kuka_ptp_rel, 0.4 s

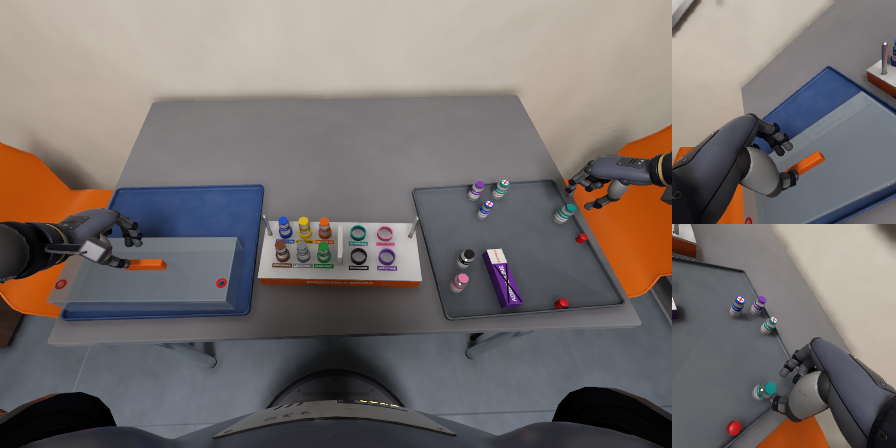R joints 79 70 -110 56 146 -48 -79, 532 -549 819, 0 0 -100, 78 62 0, 15, tips 15 26 124, 15 68 126, 6 43 74, -10 40 66, -22 39 60. L joints 27 99 -59 132 34 -38 67, 385 379 865, 0 0 -100, -100 0 0, 26, tips 15 -26 124, 24 -67 125, 7 -67 126, -10 -40 66, -21 -39 60. Torso joints 679. Base. Head -1 58. Camera 119 0 1376, 53 -1 -85, -1 -100 0

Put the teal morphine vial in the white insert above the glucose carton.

R: PTP_REL {A1 -7.55, A2 -1.57, A3 6.92, A4 -2.74, A5 -0.42, A6 0.39, A7 -1.90}
R: GRIP(17.3)
L: PTP_REL {A1 0.05, A2 0.20, A3 0.02, A4 0.09, A5 0.13, A6 0.10, A7 -0.02}
SET_torso({t1 -0.9})
